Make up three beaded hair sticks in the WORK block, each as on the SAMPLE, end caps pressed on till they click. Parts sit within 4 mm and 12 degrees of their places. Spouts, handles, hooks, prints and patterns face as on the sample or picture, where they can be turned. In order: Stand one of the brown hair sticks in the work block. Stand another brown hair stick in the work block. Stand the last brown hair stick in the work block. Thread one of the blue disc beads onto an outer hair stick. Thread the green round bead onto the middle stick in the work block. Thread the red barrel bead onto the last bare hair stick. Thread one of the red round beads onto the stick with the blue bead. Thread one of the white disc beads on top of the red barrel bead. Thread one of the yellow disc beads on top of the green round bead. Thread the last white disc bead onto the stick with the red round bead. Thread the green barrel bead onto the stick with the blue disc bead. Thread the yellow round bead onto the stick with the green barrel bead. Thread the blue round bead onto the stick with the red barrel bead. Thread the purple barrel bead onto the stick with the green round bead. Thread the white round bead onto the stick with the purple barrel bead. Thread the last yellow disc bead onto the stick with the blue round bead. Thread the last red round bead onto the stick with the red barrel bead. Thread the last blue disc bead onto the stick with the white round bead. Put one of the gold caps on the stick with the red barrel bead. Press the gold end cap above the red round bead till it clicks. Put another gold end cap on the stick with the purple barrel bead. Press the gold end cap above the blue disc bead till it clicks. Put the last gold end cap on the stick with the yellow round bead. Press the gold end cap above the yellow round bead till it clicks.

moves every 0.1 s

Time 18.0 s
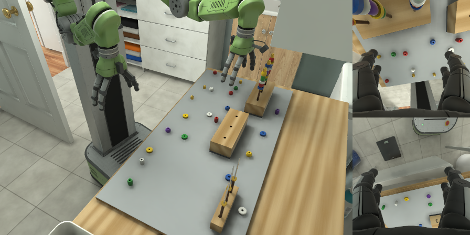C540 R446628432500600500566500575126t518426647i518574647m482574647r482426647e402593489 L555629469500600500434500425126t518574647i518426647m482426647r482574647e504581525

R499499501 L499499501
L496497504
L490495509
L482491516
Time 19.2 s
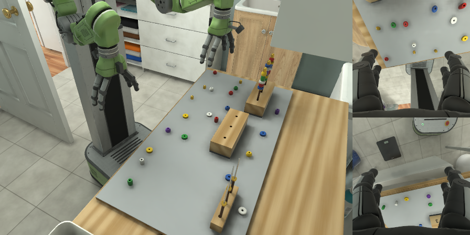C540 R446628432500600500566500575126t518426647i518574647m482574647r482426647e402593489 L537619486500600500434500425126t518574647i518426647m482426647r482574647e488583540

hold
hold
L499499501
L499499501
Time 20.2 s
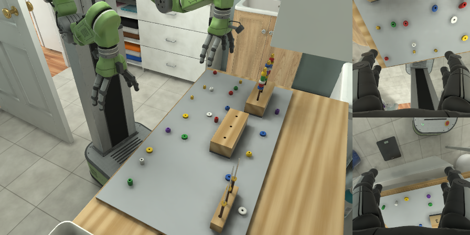C540 R446628432500600500566500575126t518426647i518574647m482574647r482426647e402593489 L536618486500600500434500425126t518574647i518426647m482426647r482574647e488582540

B505494505
B512484512
R500501498 B521473521
B529464528
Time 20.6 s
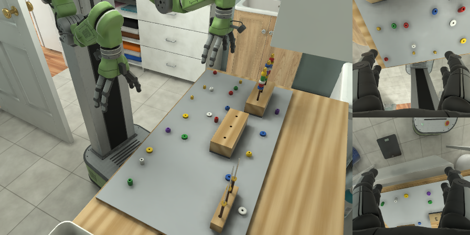C540 R450628427500600499564501577126t518426647i518574647m482574647r482426647e403593480 L538618485500600499436499423126t518574647i518426647m482426647r482574647e488582535

B535457533
B538453536
B539453537
B539454537
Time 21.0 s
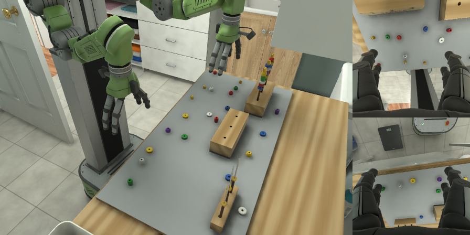C540 R461629403500600500555500583126t518426647i518574647m482574647r482426647e410593454 L543618470500600500445500416126t518574647i518426647m482426647r482574647e488582517

B536457534
B530463529
B523471523
B515481515
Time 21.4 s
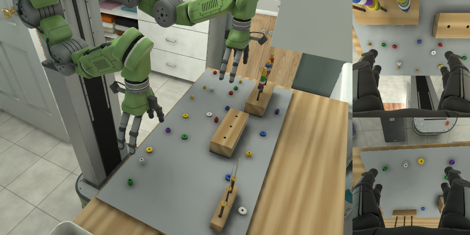C540 R474629387500600501547500588126t518426647i518574647m482574647r482426647e417593432 L549619460500600500453500412126t518574647i518426647m482426647r482574647e489582502

B507491507
hold
hold
hold
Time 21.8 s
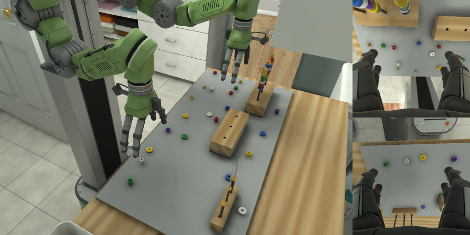C540 R475628386500600500546500589126t518426647i518574647m482574647r482426647e418593430 L549618460500600500454500411126t518574647i518426647m482426647r482574647e489582501

hold
hold
hold
hold
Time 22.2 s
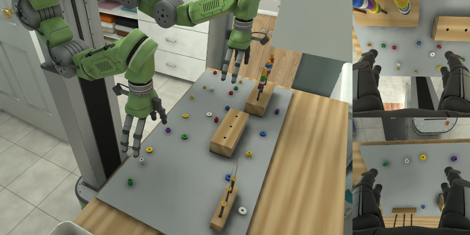C540 R475629385500600500546500589126t518426647i518574647m482574647r482426647e419593429 L550619459500600500454500411126t518574647i518426647m482426647r482574647e490582500

hold
hold
hold
hold
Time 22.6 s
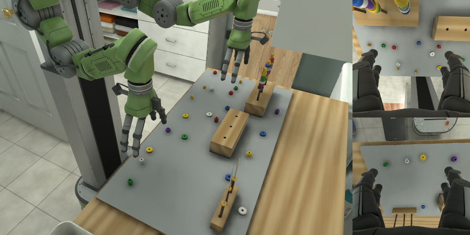C540 R475628385500600500546500589126t518426647i518574647m482574647r482426647e418593429 L549618460500600500454500411126t518574647i518426647m482426647r482574647e489582500

hold
hold
hold
hold
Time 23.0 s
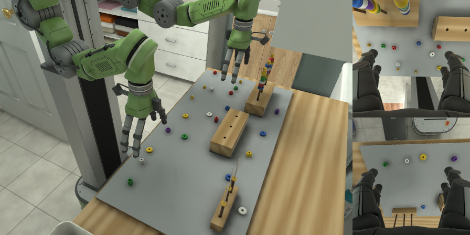C540 R475629385500600500546500589126t518426647i518574647m482574647r482426647e419593429 L550618460500600500454500411126t518574647i518426647m482426647r482574647e490582500

hold
hold
hold
hold
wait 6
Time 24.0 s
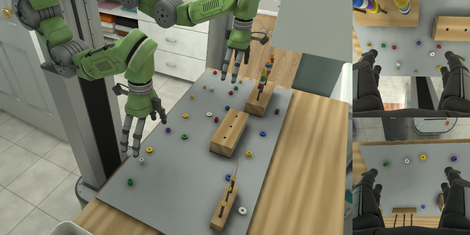C540 R475628385500600500546500589126t518426647i518574647m482574647r482426647e419593429 L549618460500600500454500411126t518574647i518426647m482426647r482574647e490582500

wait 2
Rt500502500i500499500m500499500r500501500 Lt500498500i500502500m500502500r500498500
Rt500507500i500493500m500493500r500507500 Lt500493500i500507500m500507500r500493500
Rt500512500i500488500m500488500r500512500 Lt500488500i500512500m500512500r500488500
Rt500511500i500489500m500489500r500511500 Lt500489500i500511500m500511500r500489500
Rt500508499i500490499m500490499r500510499 Lt500492500i500511500m500511500r500489500
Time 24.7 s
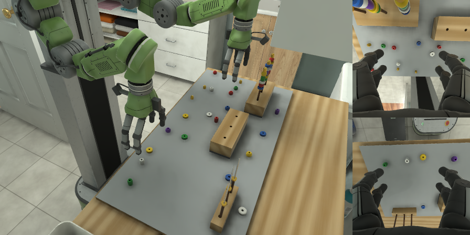C540 R475628385500600500546500589105t518439647i518561647m482561647r482439647e419593429 L549618460500600500454500411106t518561647i518439647m482439647r482561647e490582500

Rt500505500i500489500m500489500r500511500 Lt500494500i500511500m500511500r500489500
Rt500505500i500489500m500489500r500511500 Lt500495500i500511500m500511500r500489500
Rt500506500i500488500m500488500r500512500 Lt500495500i500511500m500511500r500489500
Rt500507500i500489496m500489496r500511496 Lt500493500i500511496m500511496r500489496
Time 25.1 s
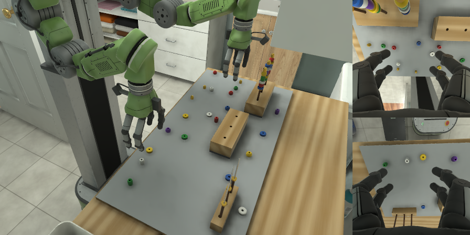C540 R475628385500600500546500589084t518447647i518547647m482547647r482453647e419593429 L549618460500600500454500411085t518554647i518453647m482453647r482547647e490582500

Rt500508500i500488491m500488491r500511491 Lt500492500i500511491m500511491r500489491
Rt500509500i500487485m500487485r500513485 Lt500491499i500512485m500512485r500488485
Rt500509496i500489488m500489488r500511488 Lt500491496i500511488m500511488r500489488
Rt500509492i500490493m500490493r500510493 Lt500491492i500511493m500511493r500489493
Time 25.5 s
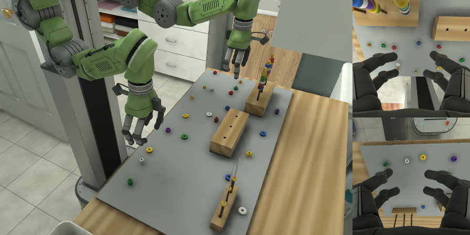C540 R475628385500600500546500589056t518458644i518530632m482530632r482470632e419593429 L549618460500600500454500411057t518542644i518469632m482469632r482531632e490582500

Rt500509489i500490498m500490498r500510498 Lt500491489i500511498m500511498r500489498
Rt500511488i500489499m500489499r500511499 Lt500489488i500506499m500506499r500494499
Rt500510492i500495500m500495500 Lt500490492i500505500m500505500r500495500
Rt500508496i500495500m500495500r500505500 Lt500492496i500503500m500503500r500497500
